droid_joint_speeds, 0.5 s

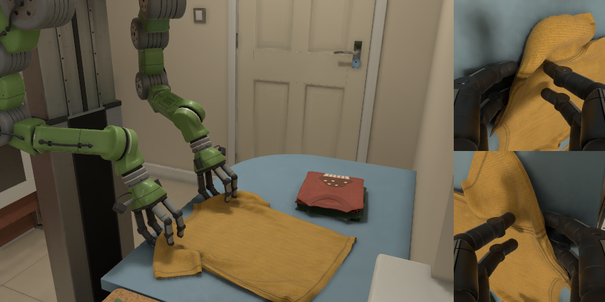R joints -19 -48 27 113 152 73 0, 350 -135 24, 50 5 -87, -87 0 -50, 29, tips 19 -23 147, 18 22 146, -18 23 147, -18 -23 147. L joints -28 -51 34 107 147 73 10, 350 108 24, 50 -5 -86, 86 0 50, 28, tips 18 23 146, 18 -21 146, -18 -23 146, -18 23 146. Torso joints 727. Base. Camera 930 -765 574, -51 78 -36, 84 55 0

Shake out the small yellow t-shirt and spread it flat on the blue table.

[-0.01, -0.06, 0.05, 0.05, -0.03, 0.17, -0.07, 0.77, 0.000, 0.000, 0.000, 0.000, 0.000, 0.000, 0.000, 0.000, 0.000, 0.000, 0.000, 0.000, 0.02, -0.06, 0.06, 0.04, 0.02, 0.17, -0.12, 0.77, 0.000, 0.000, 0.000, 0.000, -0.003, 0.001, 0.000, 0.000, 0.000, 0.000, 0.000, 0.000, 0.000, 0.000, 0.000, 0.000]
